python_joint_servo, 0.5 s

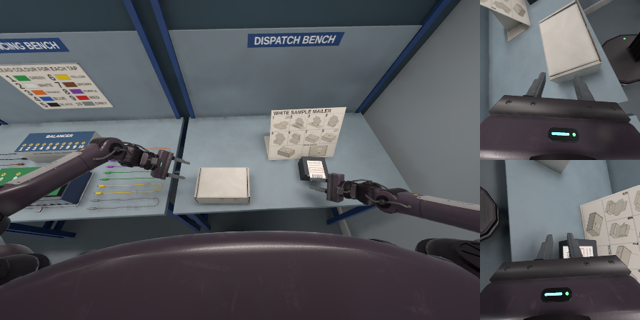R joints 45 82 -104 94 6 23 3, 410 -348 110, 49 57 -66, 81 -4 58, 28. L joints 47 64 -73 86 -49 26 -10, 467 232 167, 8 -71 -70, -86 30 -40, 56. Torso joints 944. Base. Camera 124 -3 791, 53 -2 -85, -3 -100 0
right.servo_j([0.792, 1.428, -1.810, 1.634, 0.101, 0.401, 0.060])
right.gripper.move(0.028)
left.servo_j([0.821, 1.122, -1.266, 1.508, -0.848, 0.454, -0.181])
left.gripper.move(0.056)
torso.move(0.944)
base.move(0.000, 0.000, 0.000)

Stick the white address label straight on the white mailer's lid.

right.servo_j([0.670, 1.333, -1.850, 1.238, 0.504, 0.702, 0.203])
left.servo_j([0.820, 1.121, -1.266, 1.506, -0.848, 0.455, -0.182])
